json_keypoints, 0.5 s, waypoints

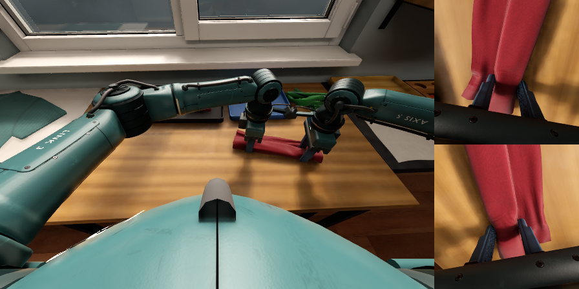R 403 -274 17, 0 0 -100, 98 -20 0, 38. L 439 -107 17, 0 1 -100, -98 20 0, 37. Base. Head 0 52. Camera 105 0 434, 62 0 -78, 0 -100 0
{"right": {"points": [403.3, -273.3, 136.5, 374.8, -267.7, 16.5, 431.7, -279.5, 16.5]}, "left": {"points": [439.3, -107.9, 137.2, 410.9, -101.2, 17.3, 467.1, -113.0, 17.1]}, "base": [0.0, 0.0, 0.000], "head": [0.001, 0.899]}

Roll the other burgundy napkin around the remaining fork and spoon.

{"right": {"points": [406.3, -273.4, 136.2, 379.0, -267.8, 16.2, 433.2, -279.1, 16.1]}, "left": {"points": [442.3, -108.5, 137.2, 415.1, -102.3, 17.3, 468.9, -113.6, 17.1]}, "base": [-0.1, 0.0, 0.000], "head": [0.001, 0.898]}
